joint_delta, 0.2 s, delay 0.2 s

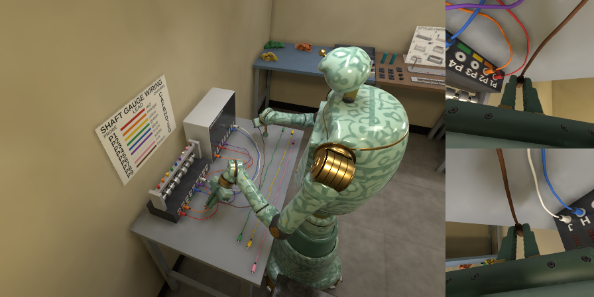R joints 10 30 -22 114 32 -119 113, 441 -357 83, 42 -49 -76, 76 65 0, 13. L joints 18 14 -27 107 27 -130 117, 466 271 92, 40 51 -76, -77 63 2, 13. Torso joints 425. Base. Camera 121 799 1014, 32 -65 -68, -92 -40 -5

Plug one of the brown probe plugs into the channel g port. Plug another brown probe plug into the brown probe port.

R572571426468525672343487 L582494369439508609417487
